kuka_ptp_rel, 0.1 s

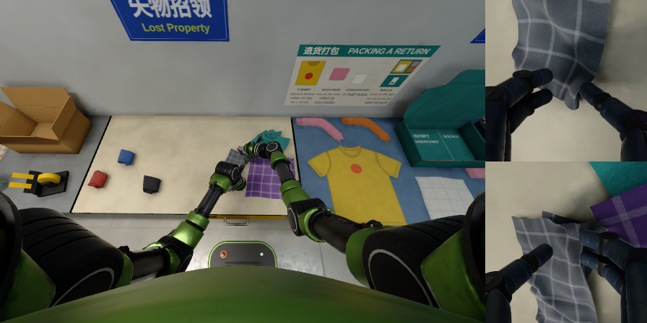R joints -10 16 56 69 -47 83, 616 -14 842, 26 30 -92, -37 -84 -38, 26, tips 0 -22 145, 12 21 147, -12 21 147. L joints -26 -1 87 19 -79 86, 450 60 841, 28 27 -92, -37 -85 -37, 26, tips 0 22 146, 12 -21 146, -12 -21 146. Torso joints 768. Base. Head 0 62. Camera 98 0 1754, 47 0 -88, 0 -100 0

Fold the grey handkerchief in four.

R: PTP_REL {A1 -0.26, A2 -0.17, A3 2.65, A4 -4.17, A5 -1.68, A6 4.11}
R: GRIP(26.6)
L: PTP_REL {A1 1.61, A2 -0.03, A3 1.62, A4 2.59, A5 -1.48, A6 1.06}
L: GRIP(26.7)
